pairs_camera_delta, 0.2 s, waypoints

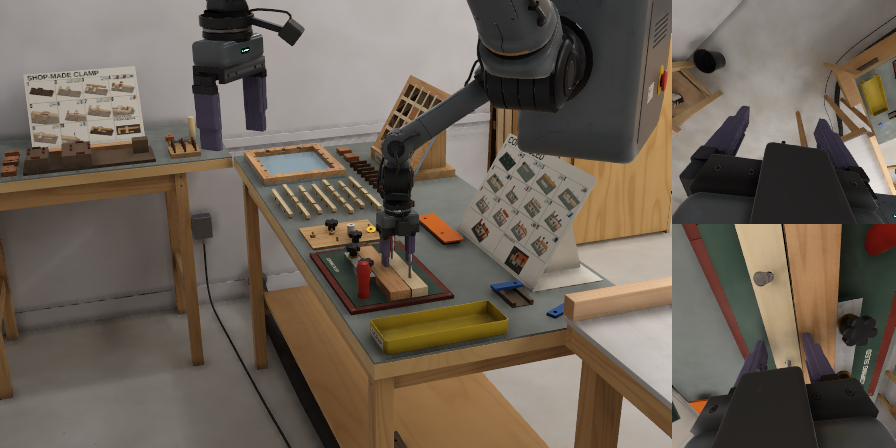R 150 86 2069, 2 93 36, -96 13 -27, 52. L -135 -124 1121, 2 93 36, 46 -33 82, 94. Base. Camera 883, -2 -93 -36

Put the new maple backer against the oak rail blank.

R: position x=+0 y=-5 z=-2 rotation rx=-0.1 ry=+0.1 rz=-0.1 | L: position x=+0 y=+0 z=+0 | base forward=+0 left=+0 turn_left=+0.0
